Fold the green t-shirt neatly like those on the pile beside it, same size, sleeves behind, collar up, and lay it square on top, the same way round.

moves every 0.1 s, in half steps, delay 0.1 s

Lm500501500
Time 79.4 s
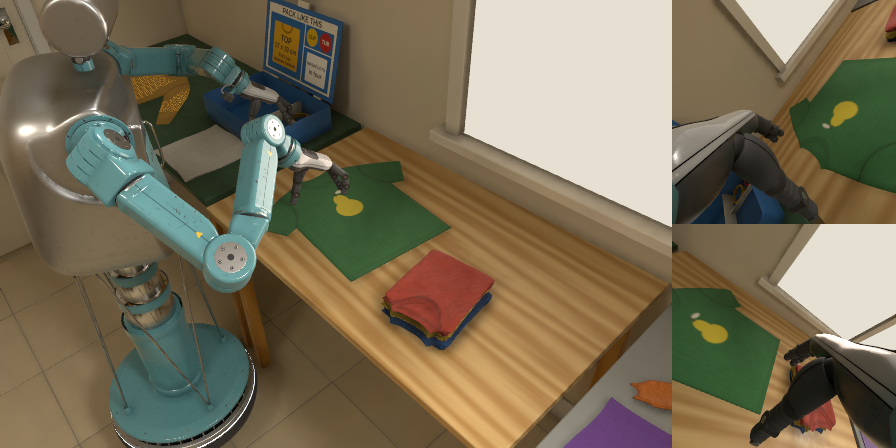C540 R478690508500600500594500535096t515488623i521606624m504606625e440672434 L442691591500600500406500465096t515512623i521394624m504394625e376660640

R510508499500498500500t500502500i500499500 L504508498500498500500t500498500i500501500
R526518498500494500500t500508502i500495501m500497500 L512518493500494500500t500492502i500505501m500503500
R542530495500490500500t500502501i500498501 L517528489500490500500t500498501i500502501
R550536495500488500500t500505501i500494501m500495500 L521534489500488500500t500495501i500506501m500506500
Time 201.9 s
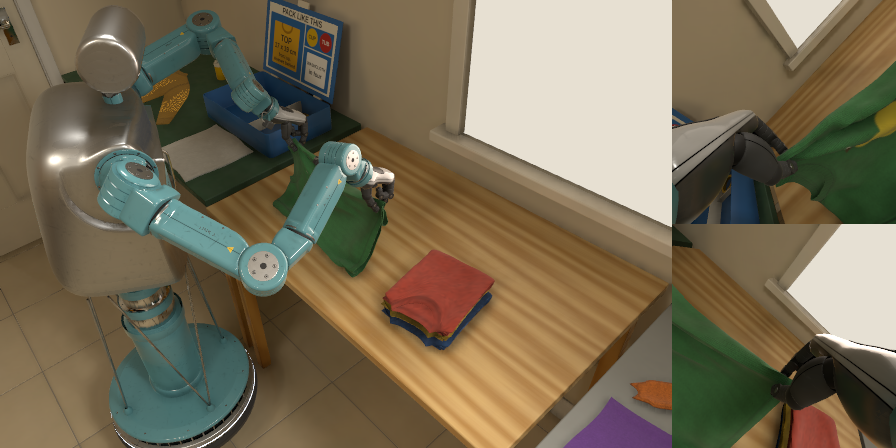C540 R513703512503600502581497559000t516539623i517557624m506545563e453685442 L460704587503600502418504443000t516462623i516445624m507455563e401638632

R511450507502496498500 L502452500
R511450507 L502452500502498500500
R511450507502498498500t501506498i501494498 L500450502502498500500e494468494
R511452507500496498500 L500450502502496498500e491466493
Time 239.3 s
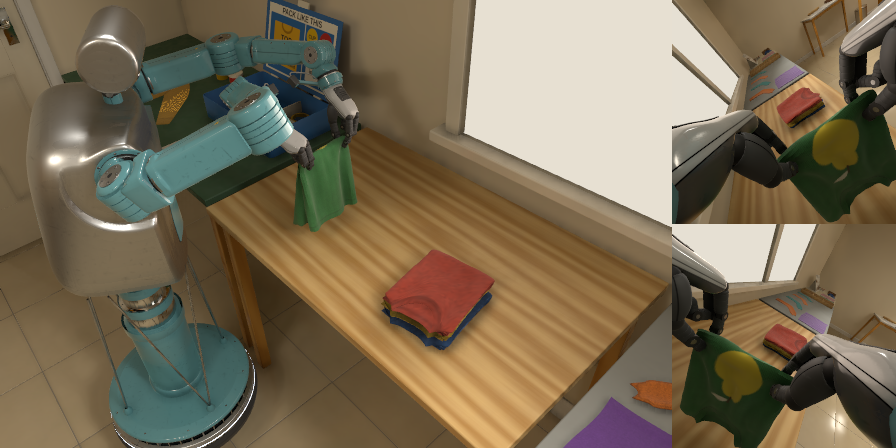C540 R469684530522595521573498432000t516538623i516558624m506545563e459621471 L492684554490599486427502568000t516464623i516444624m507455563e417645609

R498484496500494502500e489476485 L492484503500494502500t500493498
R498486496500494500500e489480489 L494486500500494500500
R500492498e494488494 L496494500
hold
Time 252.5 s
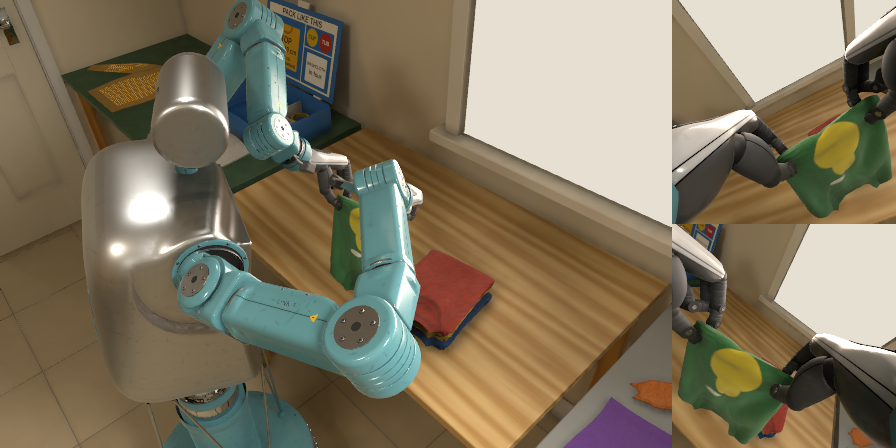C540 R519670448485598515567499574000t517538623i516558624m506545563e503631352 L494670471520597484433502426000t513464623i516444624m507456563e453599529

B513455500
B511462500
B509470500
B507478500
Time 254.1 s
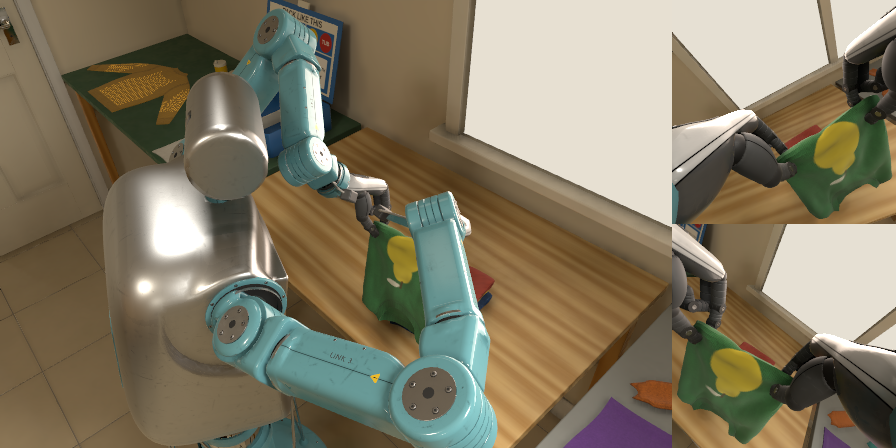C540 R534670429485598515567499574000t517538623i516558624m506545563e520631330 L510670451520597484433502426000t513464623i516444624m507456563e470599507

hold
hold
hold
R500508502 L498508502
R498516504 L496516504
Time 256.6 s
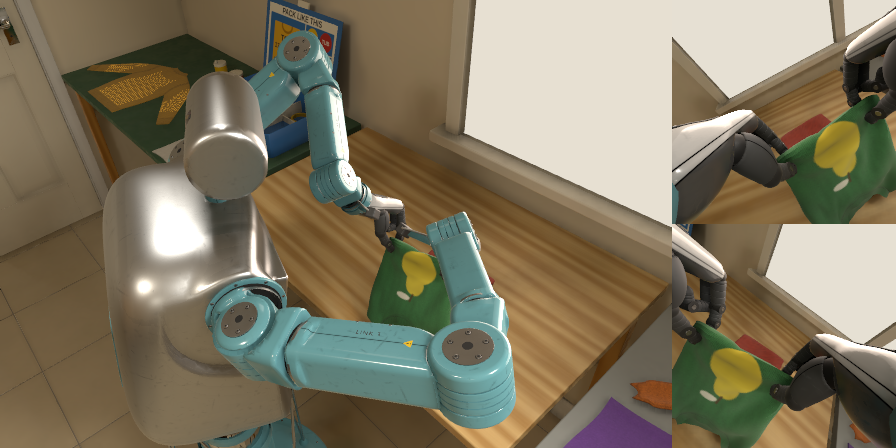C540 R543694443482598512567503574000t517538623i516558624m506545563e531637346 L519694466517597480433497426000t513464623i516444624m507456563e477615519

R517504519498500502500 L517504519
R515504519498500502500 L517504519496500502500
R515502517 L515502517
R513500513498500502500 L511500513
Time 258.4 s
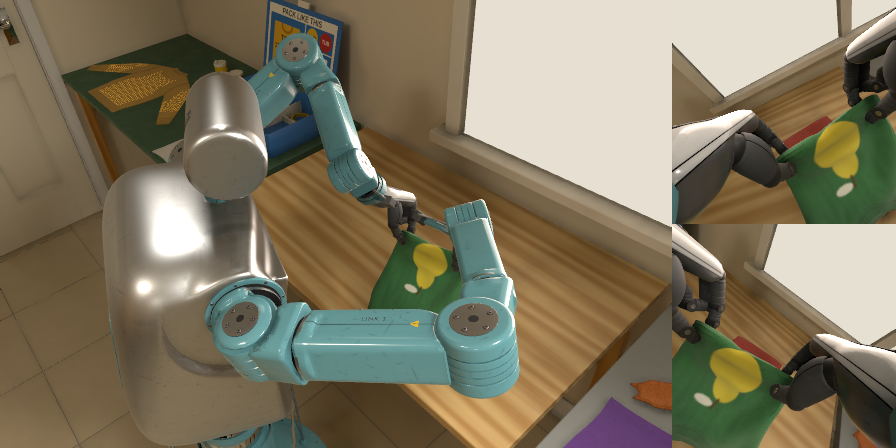C540 R550696450479598508567508574000t517538623i516558624m506545563e534637356 L525696473514596477433492426000t513464623i516444624m507456563e475619527

R524514524 L522514525496500504500
R526518526496500502500 L522518527
R526522528496500502500 L524522528496500502500
R526524528496500504500 L526524528496500502500e497516514
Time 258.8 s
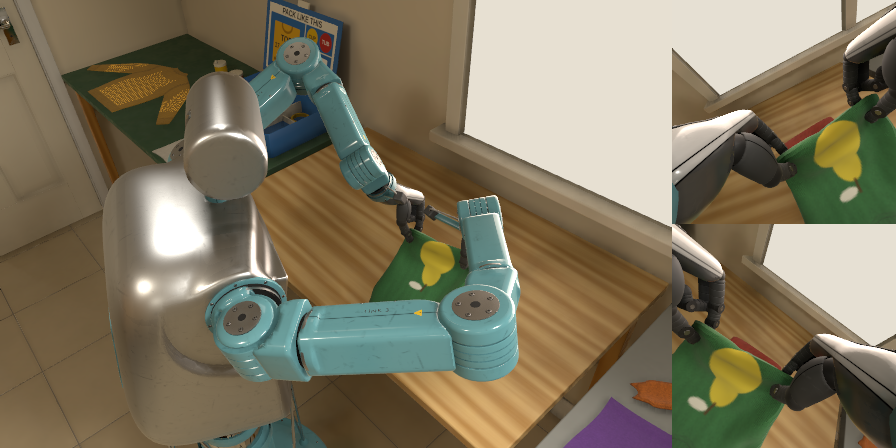C540 R555699456477597505567512573000t517538623i516558624m506545563e536639363 L530700478511596474433488427000t513464623i516444624m507456563e474623531

R526528530496500504500 L528528530496500504500
R526532530496500504500e505514548 L528532530494500504500
R526538530494500502500 L528536530494500504500
R526540530494500502500 L526538530494500504500
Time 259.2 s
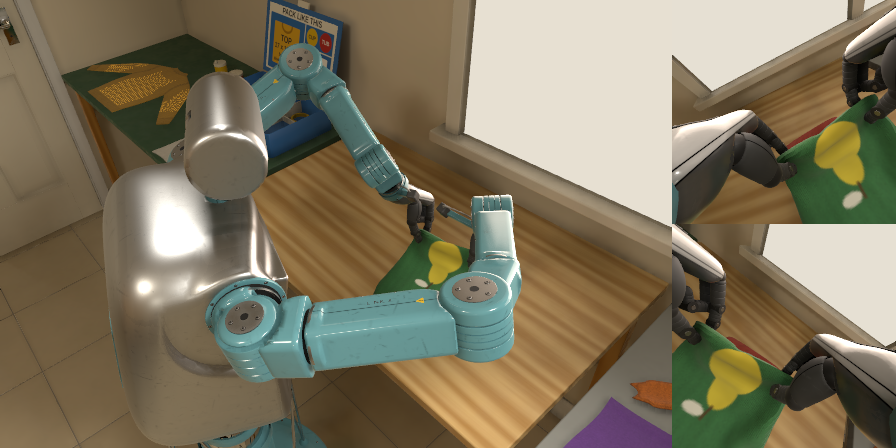C540 R560706462473596502566517573000t517538623i516558624m506545563e537643372 L536706484508595471433483427000t513464623i516444624m507456563e474627534

R524538526496500504500 L524538528496500504500
R522534523496500504500 L522536525496498502500
R519532521496500502500 L517532519496498502500
R517530517496500502500 L515528517496500502500
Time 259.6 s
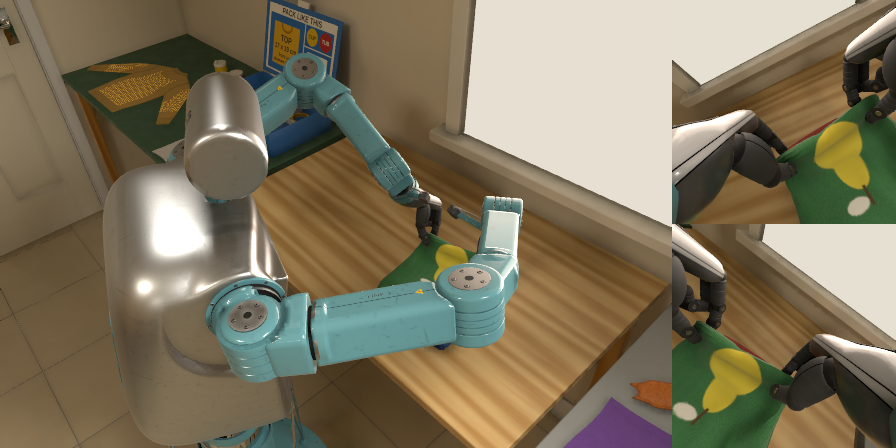C540 R565714467470595499565521572000t517538623i516558624m506545563e538649382 L540714490506595468434479427000t513464623i516444624m507456563e475634536

R515526515 L513526515496500502500e504512500
R511522513498502502500 L511524513496500502500
R509520511 L511518511498500502500
R507516508498500500500 L509516509498500502500
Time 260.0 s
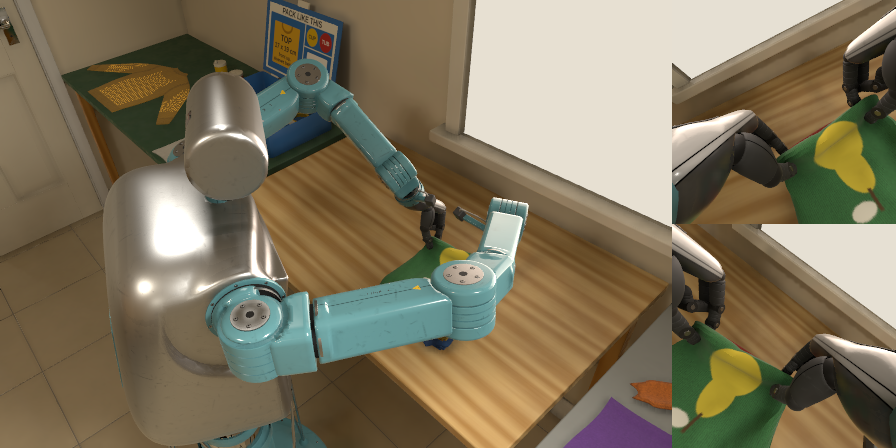C540 R568719470468595497566524571000t517538623i516558624m506545563e537654390 L543719493503594465435476428000t513464623i516444624m507456563e476638536

R506514506498500500500 L504516506
R504512506498500502500 L504512504
L502506502498500500500
hold
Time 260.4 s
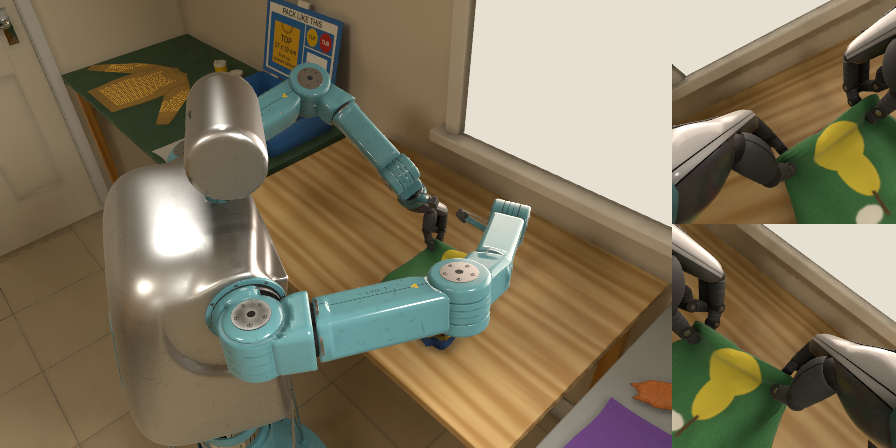C540 R569722471467594496565526571000t517538623i516558624m506545563e536656392 L544722494503593464435475429000t513464623i516444624m507456563e476639536

hold
L500500500
R502502500
R502504502 L502502504
R504504506 L505504508
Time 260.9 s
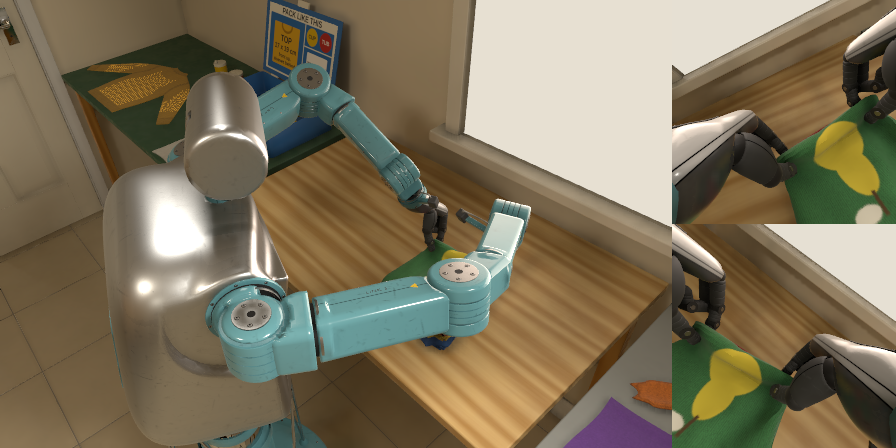C540 R569722471467594496565526571000t517538623i516558624m506545563e536656393 L544722494503593464435474429000t513464623i516444624m507456563e476640537

R507504510498500500500 L507506510500500502500
R507506510 L507508510
R507508510 L507508508
R507510510500500502500 L507508510498500500500
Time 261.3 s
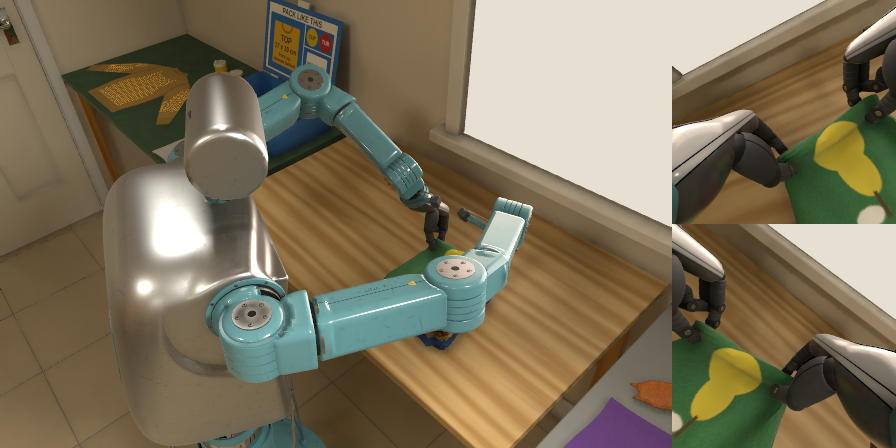C540 R570723473467594495565527571000t517538623i516558624m506545563e535658396 L545723496502593464435473429000t513464623i516444624m507456563e476641537

R505508510 L507508508
R504508506498500500500 L504508506
hold
L500502502
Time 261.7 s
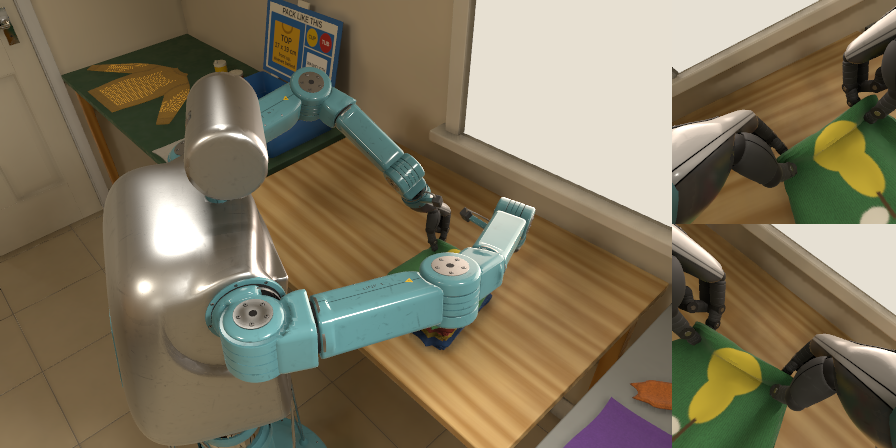C540 R571725474466594494565528571000t517538623i516558624m506545563e534660400 L546725497501593463435473429000t513464623i516444624m507456563e476642537

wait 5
Lt502493498i501507498
Li501506498
R502500502502500500500t500505499m500500501 L502500502t502494498i501505498m500500501
R502500504t499501500i500498500m500499505 L502500504502500500500t502498500i500501500m500500502
R504500506504500498500t499494501i499505501m500499510 L504500504504500498500t502505501i499494501m500501506
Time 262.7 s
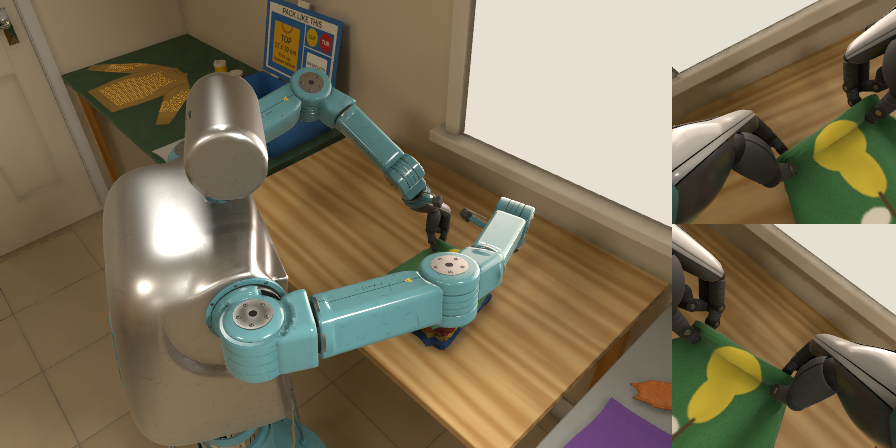C540 R572725475467594494565527571000t517538623i516558624m506545563e534660400 L547725497502593463435473429000t514464623i516444625m507456563e476642537

R504500506504500496500t499492501i499507501m500500507 L506500506504500496500t501507501i499492501m499501510
R506500506504500496500t499490501i499509501m500500504 L506498506504500496500t501507500i499492500
R507500508t499491500i499507500m500500502 L505498508504500498500t500508500i499492500
R507498508504500498500t500495500i500504500m500500503 L506498506504500498500t501503500i500497500m500500502
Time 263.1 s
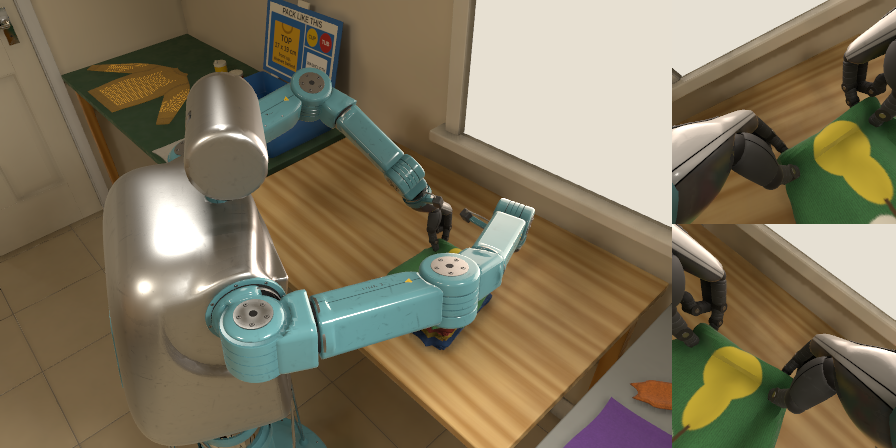C540 R573725476469595497566524572009t515530624i515564625m506544571e534660400 L548725499504594465434476428008t515470624i515436626m506457572e476642537

R507498508504500496500t500495500i500504500 L507498508504500498500t500506500i500494500m500500501
R507496508504500496500i500503500m500500502 L507496508504500496500t500504500i500496500
R507494508504500496500t500494500i500506500 L507494508504500496500t500507500i500493500
R507492508506500496500 L507492508504500496500t500503500i500497500
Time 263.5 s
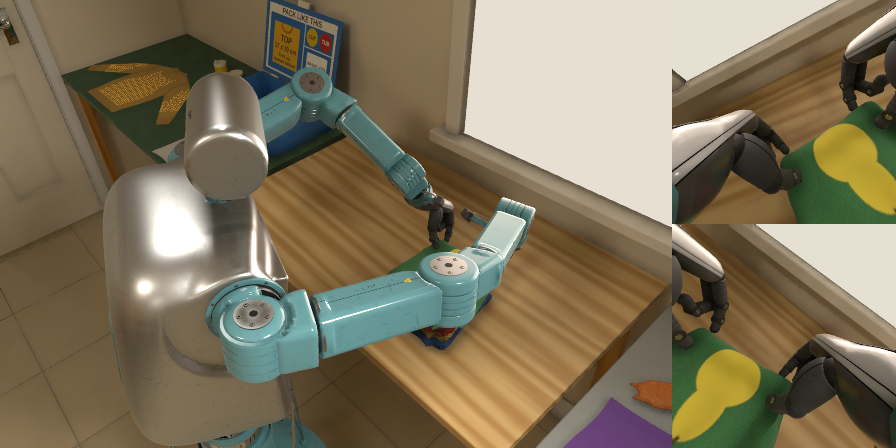C540 R574724477471596499566521572018t515524624i515570625m506544574e533660401 L549724500505595468434479428017t515476624i515430625m506457574e476642537

R507488508506500496500t500495500i500505500 L509488507506500496500t500505500i500495500
R507480508506500496500t500496500i500504500 L507480508506500494500t500504500
R507474508508500493500 L506474506508500493500t500504500i500496500e498476496
R504468504507500491500t500497500i500502500e509474479 L504468504508500493500t500503500
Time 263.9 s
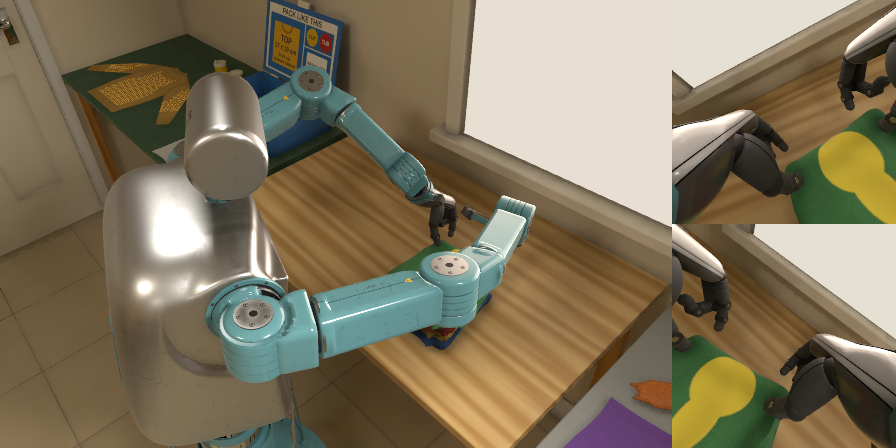C540 R576721480475597503567515573027t515518624i515576625m506544574e534659399 L551721502510595472433485427026t515482624i515424626m506457574e476639536

R500464500509500491500 L502464500509500491500
R500460498511500491500t500499500 L498460500511500489500
R498458496513500489500 L496458496513500489500
R498466496509500491500 L496468496509500491500
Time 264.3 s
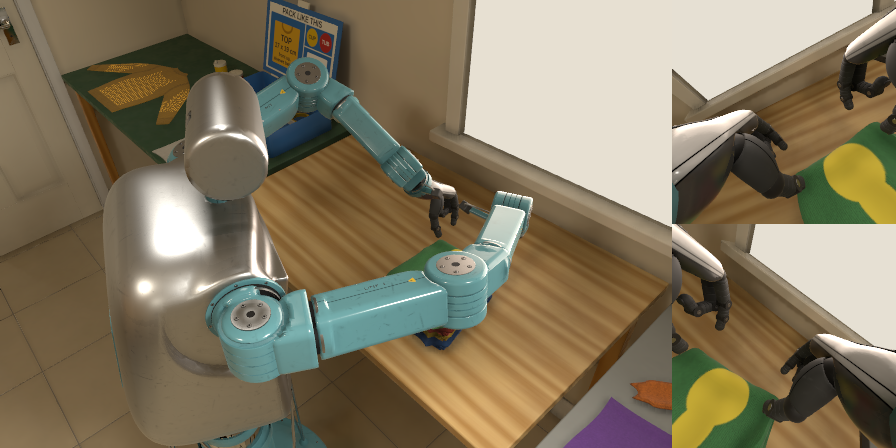C540 R576714480480598509567506574030t515516624i515577625m506544574e536654394 L551714503515596478433494426029t515484624i515423626m506457574e475635536

R498484496506500496500 L500484496
R498498500 L500496500
L500500500502500500500
L500500500
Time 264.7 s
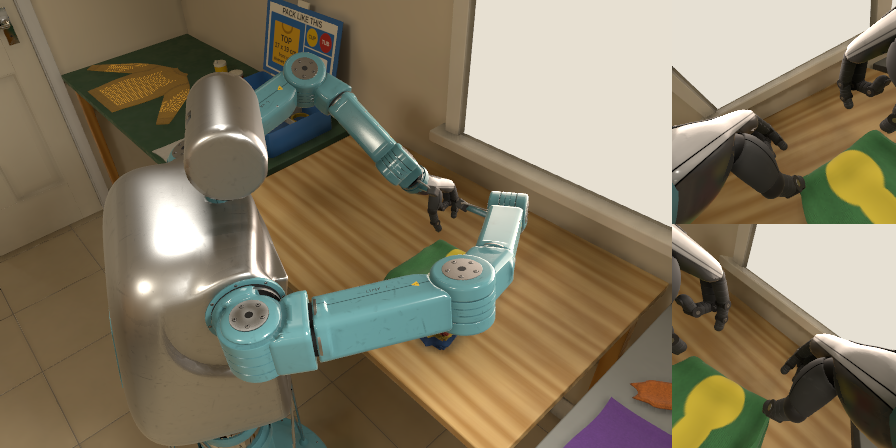C540 R576710480485598514568500574030t515516624i515577625m506544574e537652390 L551710502519597482432500426029t515484624i515423626m506457574e475633536

hold
hold
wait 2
R498500502
hold
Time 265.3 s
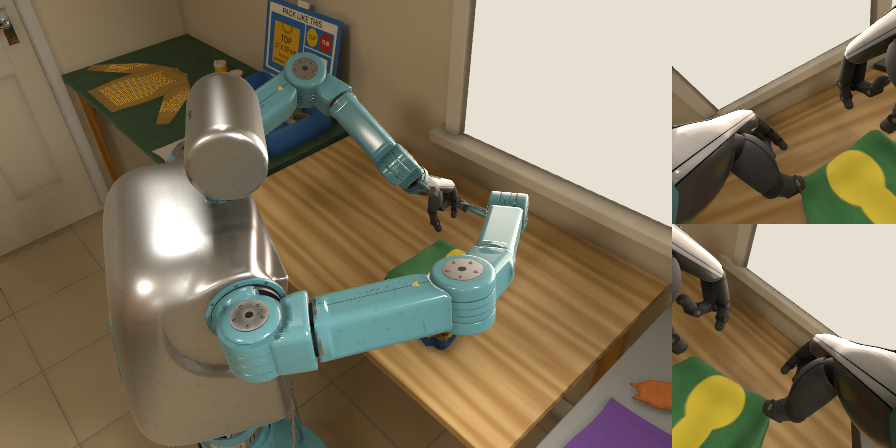C540 R576710480485598514567500574030t515516624i515577625m506544574e537652390 L551710502519597483432500426029t515484624i515423626m506457574e475633536

R500500500
hold
B499501500
B490501500
B476500500
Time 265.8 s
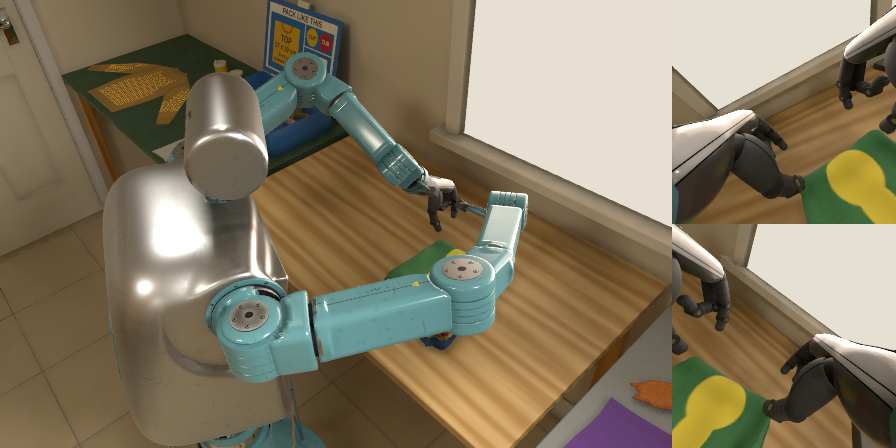C540 R576710480484598514567500574030t515516624i515577625m506544574e537652390 L551710502519597483432500426029t515484624i515423626m506457574e474633536

B461499500
B453500500
B453500500
B462500500
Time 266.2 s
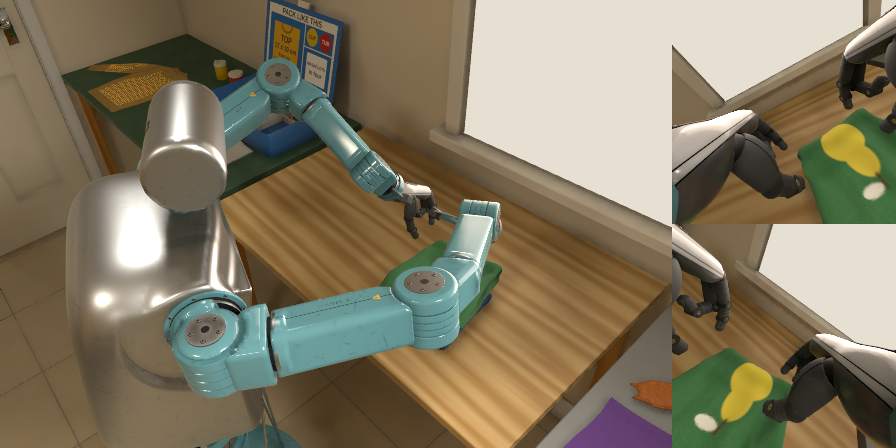C540 R557710473485598514567500574030t515516624i515577625m506544574e518652383 L532710495519597483432500426029t515484624i515423626m506457574e456633529

B478500500
hold
hold
hold
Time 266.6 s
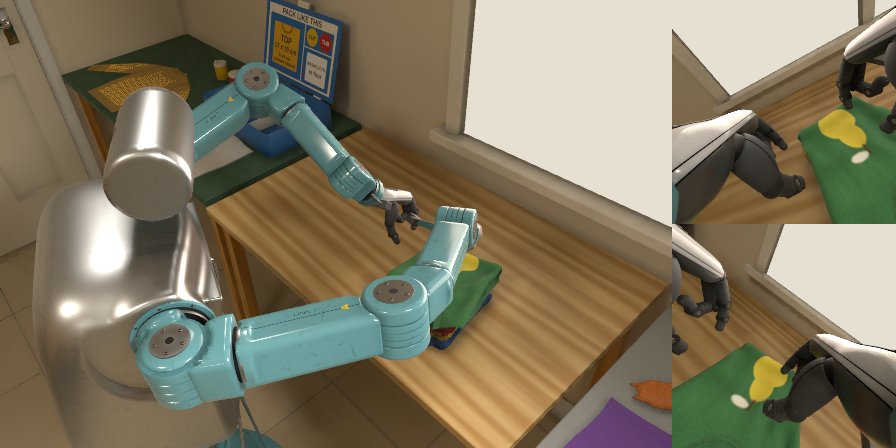C540 R552710471485598514567500574030t515516624i515577625m506544574e512652381 L527710493519597483432500426029t515484624i515423626m506457574e450633527

hold
hold
hold
hold
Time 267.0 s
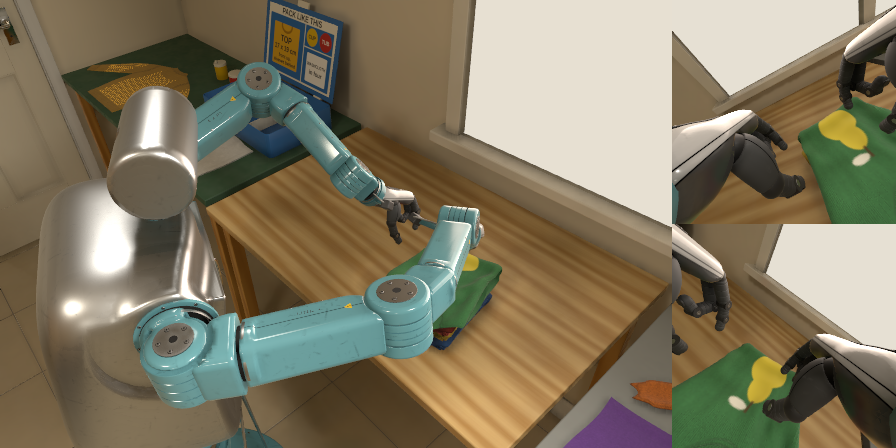C540 R552710471485598514567500574030t515516624i515577625m506544574e513652381 L527710493519597483432500426029t515484624i515423626m506457574e451633527

hold
R503498488502498494500 L498496494506502500500
R508496473505494488500 L495494488514506497500
R511494463507492485500 L491494485520508497500
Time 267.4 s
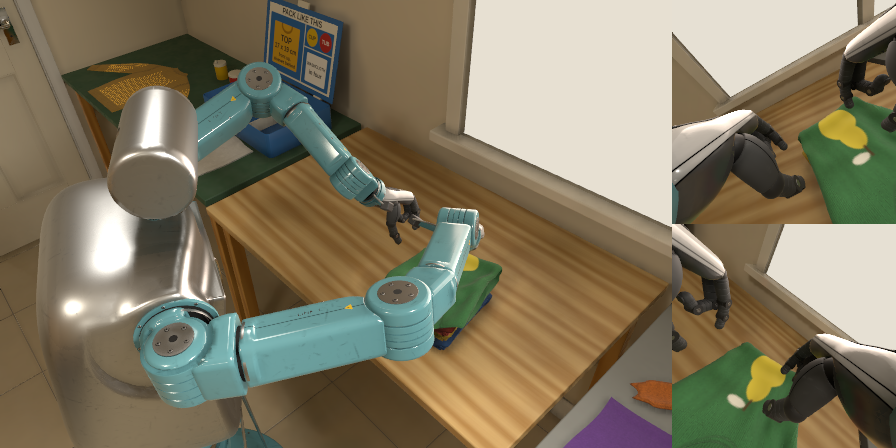C540 R553710469487598515567497575030t515516624i515577625m506544574e513651380 L527709493519597485432503427029t515484624i515423626m506457574e451633526

R511492461509492483500t500501500i500499500 L489496483522508496500
R511494459509490481500 L489496483522508496500
R511496455511488481500 L487496481524510494500t500499500
R511496453513488481500 L485496479526510492500
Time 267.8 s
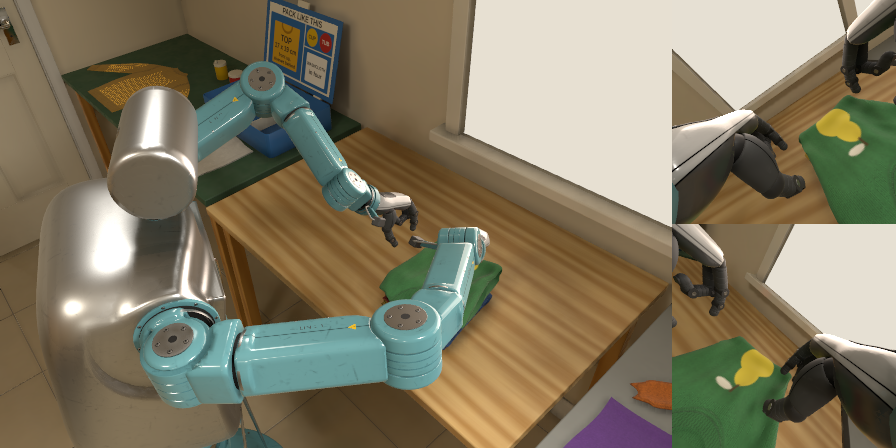C540 R556708461499598521560484578029t515517624i515577625m506544574e514651368 L525708490522598500428516433029t515484624i515423626m506457574e454631522

R509496451513488481500t500501500i500499500e496502436 L484496477526510492500i500501500
R509498451513488481500i499500500 L482498477526512492500
R509500451515488479500i500499500 L480500477523512490500e515512483
R507502453517486481500i500500501 L476502478521512487500e513518489
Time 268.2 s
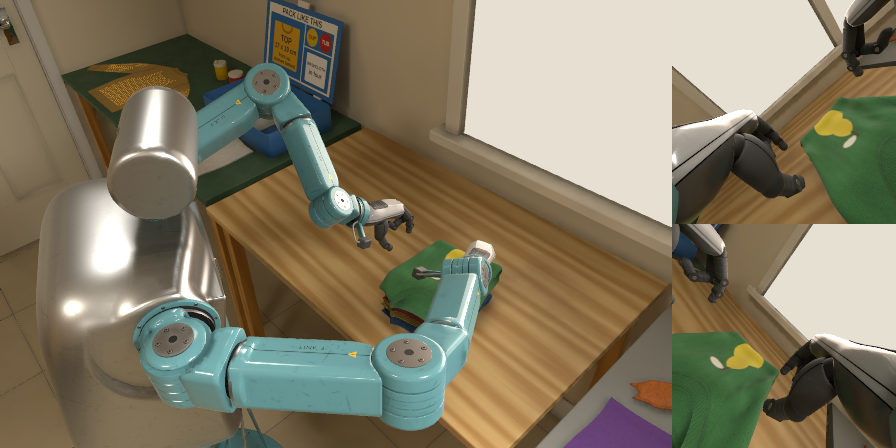C540 R558707451511595530550468581028t515517624i515576625m506544574e514652354 L521707486528595516424532444028t515483624i515423626m506457574e457629517

R503502456517486483500i501500500 L476502478517514485500e513516485
R503502462515488485500e489508457 L477504480515514485500e510518493
R502504468515488485500e483544455 L477502482511514483500t500499500i500501500e506528504
R498506470515488487500i499500500 L475506482509514481500e506530506
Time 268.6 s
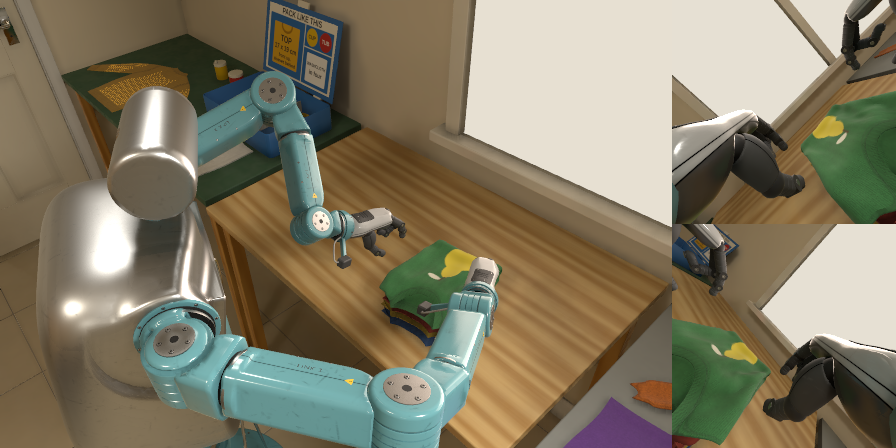C540 R559708443519588543537453580027t515517624i516576625m506544574e511654343 L517708482541588523423547456028t515483624i515423626m506457574e460633515

R496510464517486489500 L473510482507514481500e508534499
R491512463519484489500 L473516480509514479500e510546501
R491516463521484489500i500499500 L473520482509516479500e508556501
R490518465521486491500 L471522484509514479500e506562504
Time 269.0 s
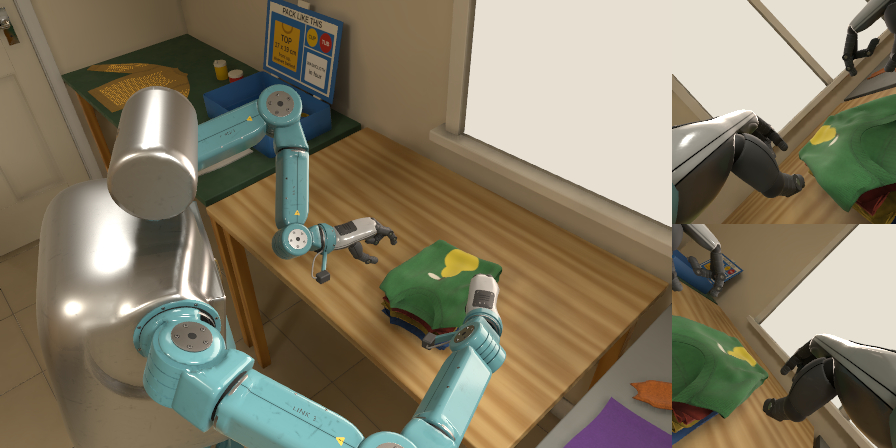C540 R558709436521580556525441577027t515517624i515576625m506544574e504674334 L512709478555580523427560467027t515482624i515424626m506457574e461640515

R486522469524486494500 L471524484507514479500e504564502
R484522473522486496500 L473524484507512479500e502564500
R482522477522486496500t500501500 L475524486507512479500e500562498
R483520479520486497500 L477524488507512481500e494560502
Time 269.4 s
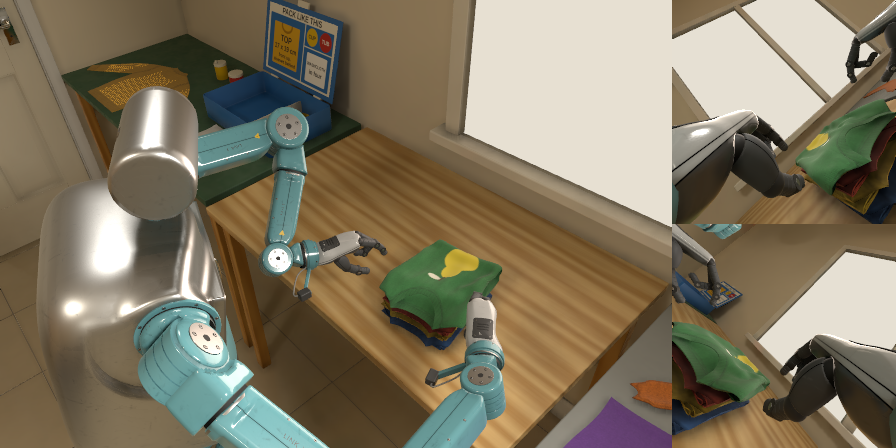C540 R555713430518570570515428568027t515517624i515576625m506544574e494691332 L506714474569570521434572478027t515482624i515424626m506457574e462653516

R483520481518488499500 L479524487507510483500e488562507
R485516485516490499500e479534517 L481522489505508486500e479568515
R487518489514490499500e481534519 L481520493505508486500e470570524
R492514495e489522515 L488512497503506490500e473550520
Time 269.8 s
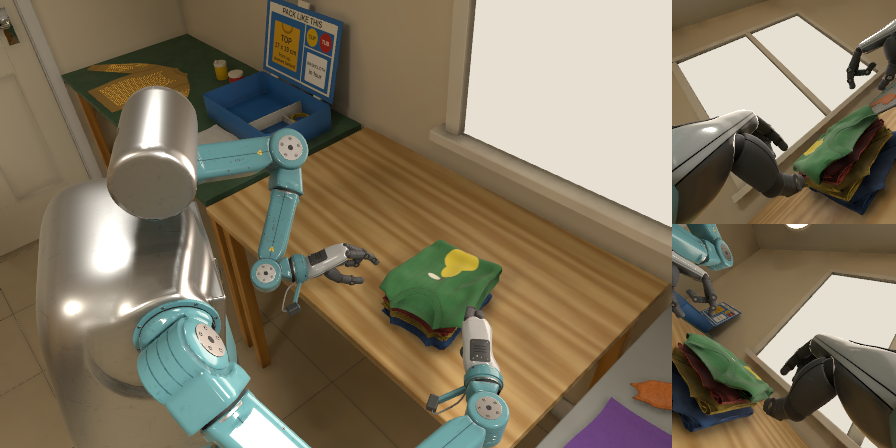C540 R551717426512559580508419558026t515518624i515576625m506544574e488702335 L502719471579559518443581486027t515482624i515424626m506457574e458671519

Re496508506
L500500498
L500502500
R500500500
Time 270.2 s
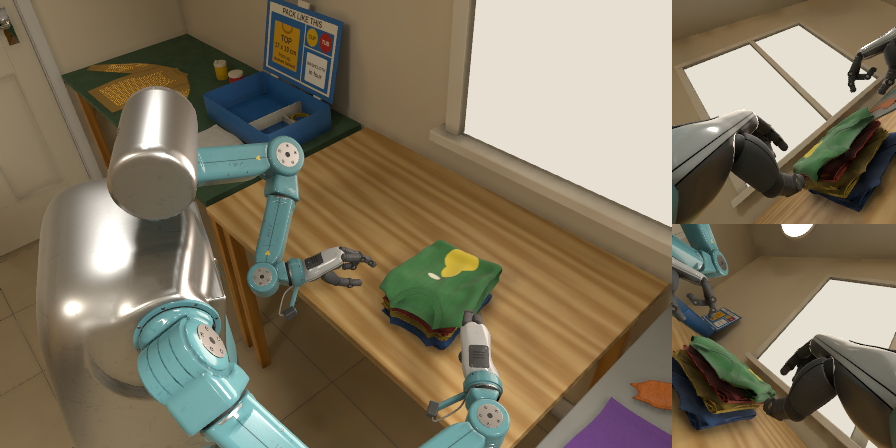C540 R551717426511558581507418557026t515518624i515576625m506544574e487703336 L501719471580557518444582487027t515482624i515424626m506457574e456673520

R498500500502500500500
R498502500 L500502500
R500512504 L504512502
R501520508t500499500 L508522503e486524505
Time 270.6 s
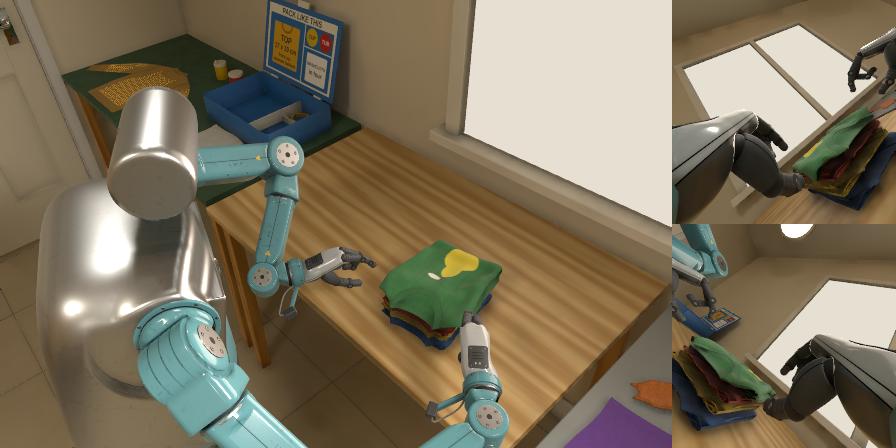C540 R551718426511557581507418557026t515518624i515576625m506544574e487703337 L502720471580557518444582487027t515482624i515424626m506457574e456674520

R499526512 L512530503e481534509
R499526516 L514530505e477534510
R499522520 L518526505e479530509
R500516524 L522520506e479526509
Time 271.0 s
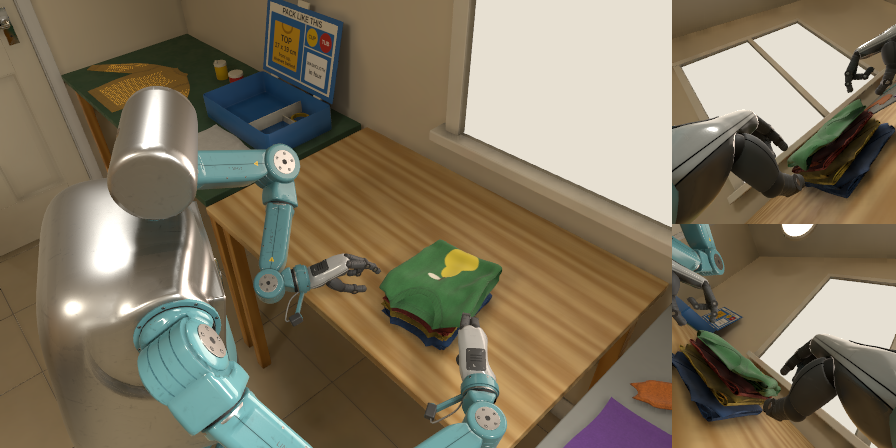C540 R550723430511557581507418556027t515517624i515576625m506544574e487705341 L505726472580557518444582487027t515482624i515424626m506457574e452680522

R500512526 L526516506e481524509
R502504528 L530510506e481520509
R502502530 L532506506e482518507
R502502530 L532502504e486514505
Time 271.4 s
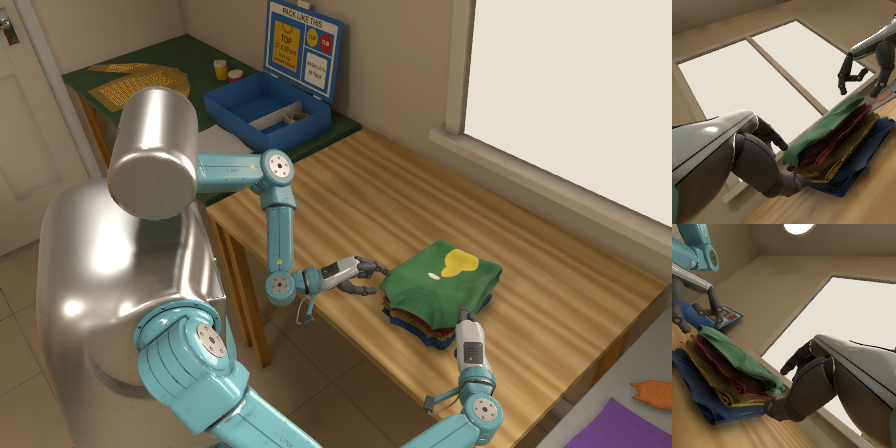C540 R551725435511557581507418557027t515517624i515576625m506544574e488706344 L510729473580557518444582487027t515482624i515424626m506457574e449684523

R502502526 L528502504
R501500520 L522500504
R501500512 L512500501
hold
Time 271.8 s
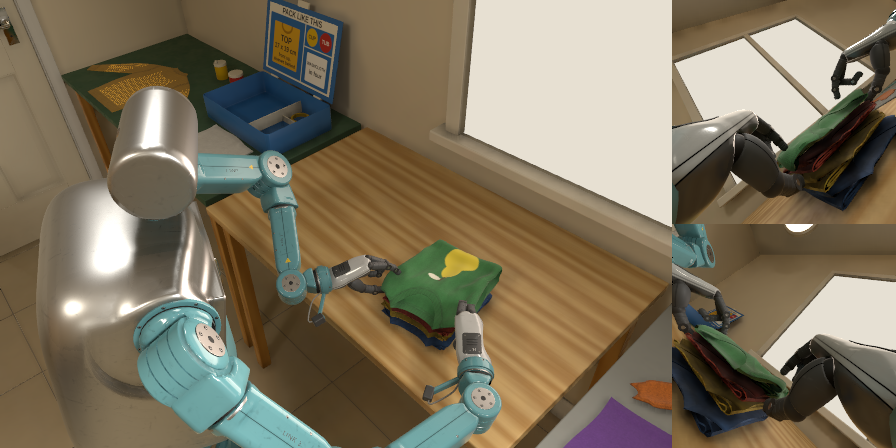C540 R551725440511557581507418557027t515517624i515576625m506544574e489707348 L516729474580557518444582487027t515482624i515424626m506457574e447686524

hold
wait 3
R502500498
hold
hold
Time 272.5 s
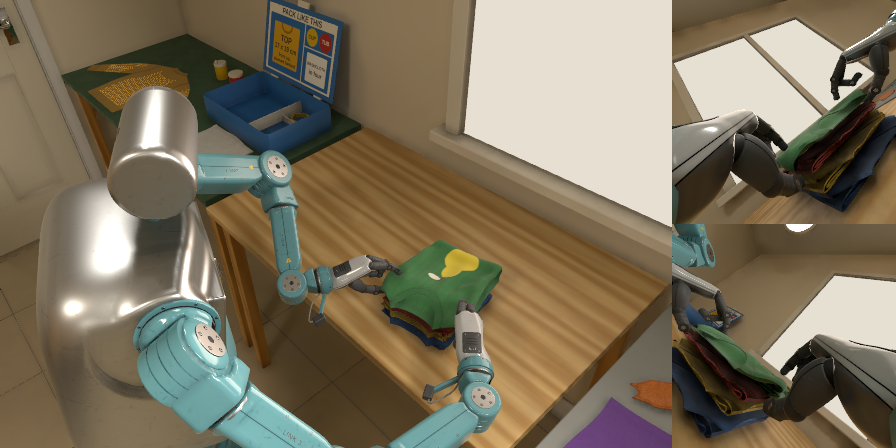C540 R551725440511557581507418557027t515517624i515576625m506544574e489707349 L516729474580557518444582487027t515482624i515424626m506457574e447686523

hold
R502502502t500497500i500504500
R504506506t500498500i500503500
R509506509t500496500i500504500 L502500500
R511506511t500498500i500501500 Li500501500
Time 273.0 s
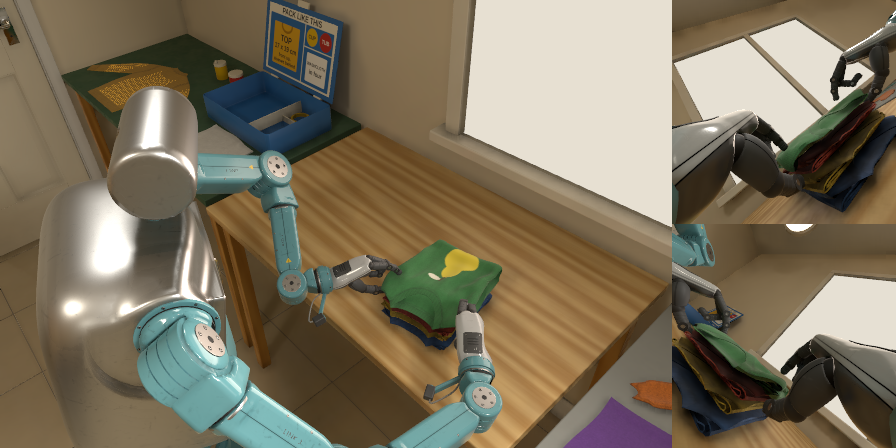C540 R552726440511557581507418557030t515516624i515578625m506544574e489707350 L516729474580557518444582487027t515482624i515424626m506457574e447686523

R509502511t500499500 L502498500
R507500512t500504500i500497500 L504498498t500498500i499503500
R505500508 Li500503500
Rt501508499i501493499m500500498 L504500498t501493499i500507499m500500498
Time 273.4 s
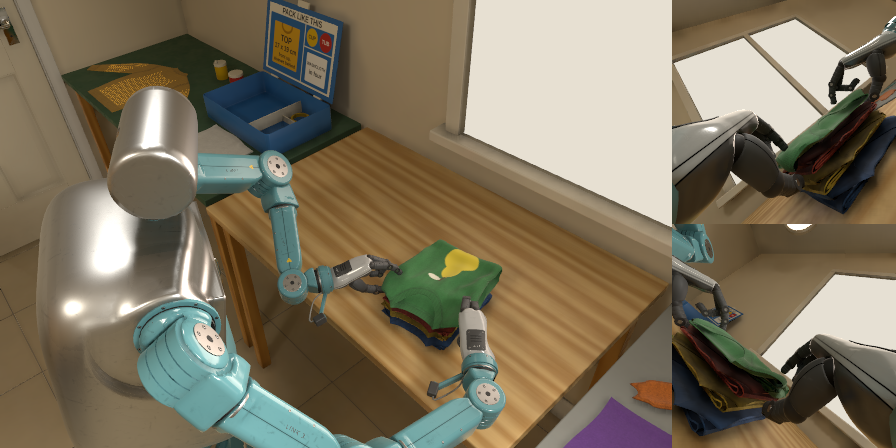C540 R554726443511557581507418557032t515515624i515579625m506544574e491706353 L516729474580557518444582487026t514482624i515425626m506457574e447686523

R498500500t500504500i500496500m499500500 L502498498t501489499i501511498m500500497
R496498500t500504500i500495500 L502498496t501492499i500507499m500500497
Ri500497501m500500501 L500496496t501497500i500502500m500500497
R498498498t500505500i500493500 L500496498t501499500i500501500m500500497
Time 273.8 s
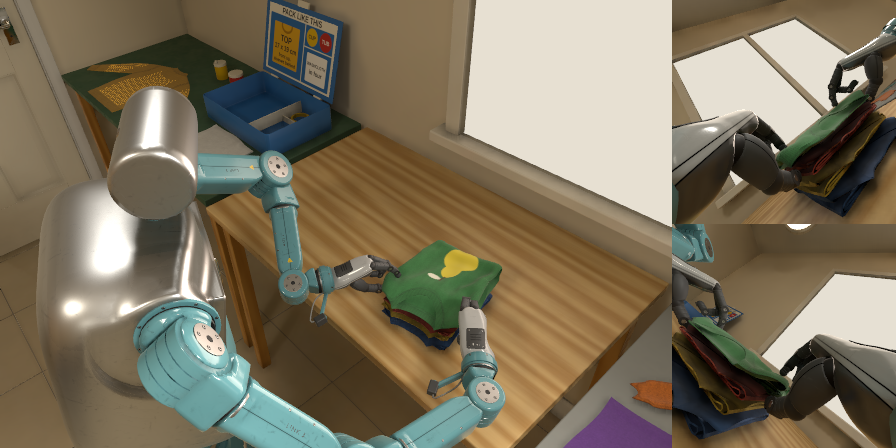C540 R553726443511557581507418557022t515521624i515573625m506543574e491706353 L517728473580557518444582487014t515474623i516434624m506457571e448686523

R498498496t500510500i500495500 L500494498t501498500m500500497
R498498496t500511500i500492499 L498492498i500502500m500500497
R498498496t500510500i500495500 L498492498m500499498
Rt500503500i500495500 Lt500498500i500502500
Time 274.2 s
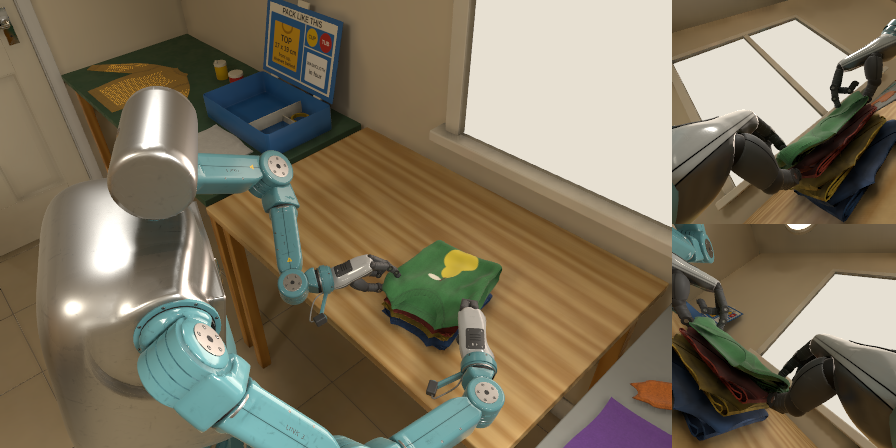C540 R553726442511557581507418557012t515529624i515567625m506543574e491706352 L516727473580557518444582487013t515473624i516434624m506457568e448685523

R500498498t500503500i500496500 L498496498t500498500
R500498500t500503500i500495500 L498496498i500502500
R500498500i500495500 Lt500498500i500502500
Rt500504500i500495500 Lt500498500i500502500
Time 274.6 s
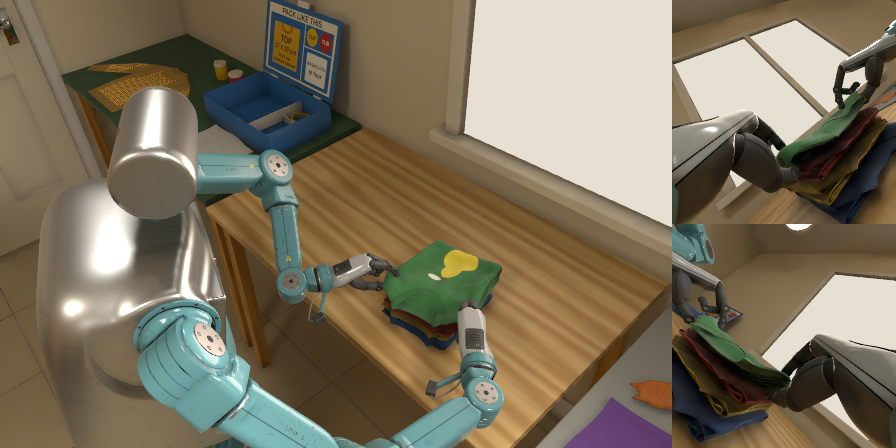C540 R553725442511557581507418557004t515534624i516561625m506543574e490706352 L516726472580557518444582487011t515471624i516436625m506456567e448685523

Rt500504500i501494500 L500500500t500497500i500503500
Rt500505500i501494500
Rt500505500i501493500 Lt500497499i500504499
Rt500506500i501492499 Lt500497499i500504499
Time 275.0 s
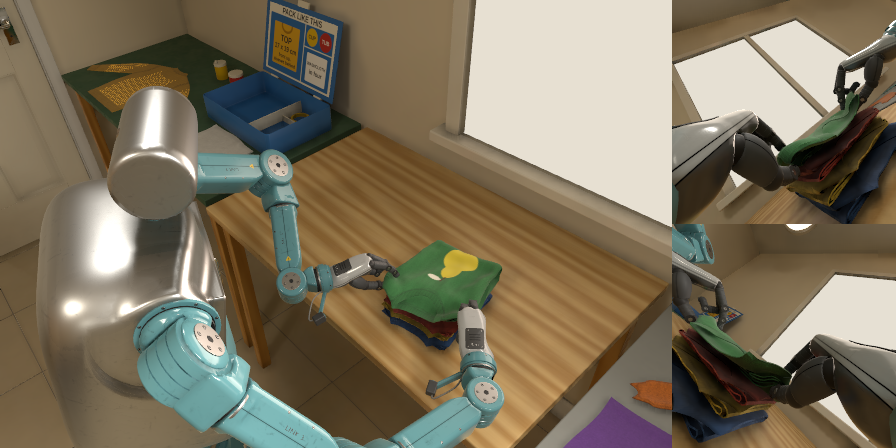C540 R553725442511557581507418557000t515536625i516557626m506544574e490706352 L516726472580557518444582487007t516469624i516438625m506456567e448685523

Rt500508499i501491497 Lt500497499i500504499m500500499
Rt500507498i501493498
Rt501511497i502489497m500500499 Lt500498500
Rt501514495i503485495m500500497 Lm500500499
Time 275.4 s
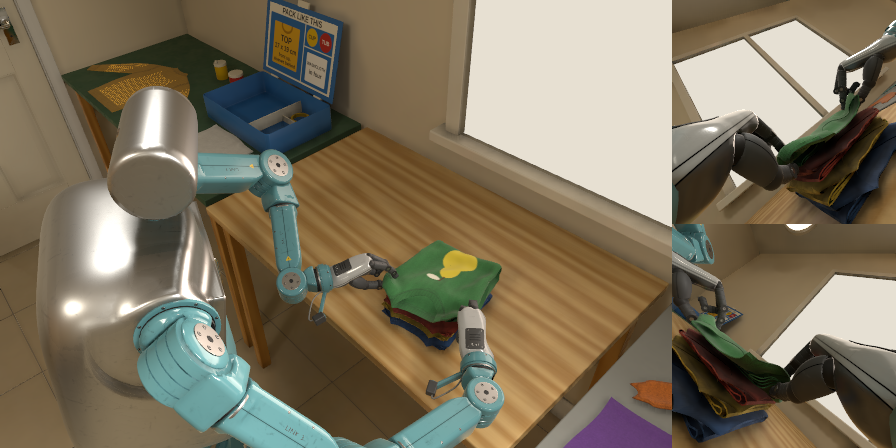C540 R553725442511557581507418557000t515537626i516556627m506544574e490706352 L516726472580557518444582487002t516466623i516441624m506456566e448685523

Rt501515495i503483495 Lt500498500i500502499
Rm500500497 Lt500498500
Rm500500497 Li500503500m500499499
Rm500500497 Li500502500
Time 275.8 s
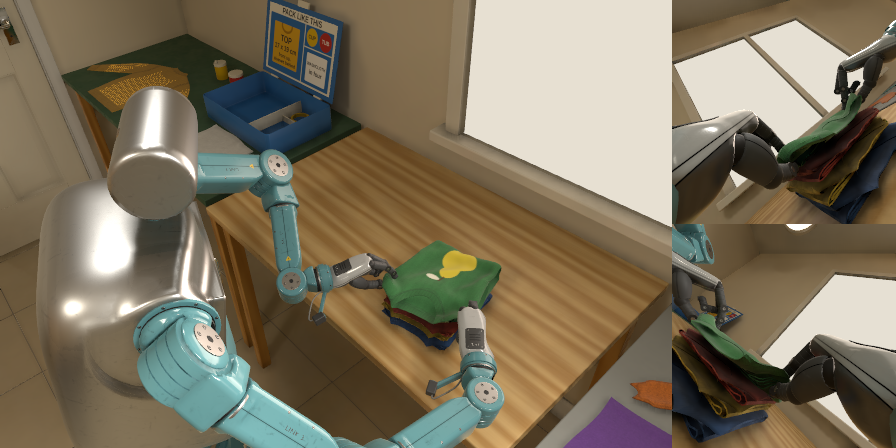C540 R553725442511557581507418557000t516536626i517554626m506544571e490706352 L516726472580557518444582487000t516464623i516442624m506456565e448685523

Rm500500497 Lt500498500i500503500
Rm500500497 Lt500497499i501503499m500500499
Rm500500497 Li501504499
Rm500500497 Lt500497499
Rm500500497
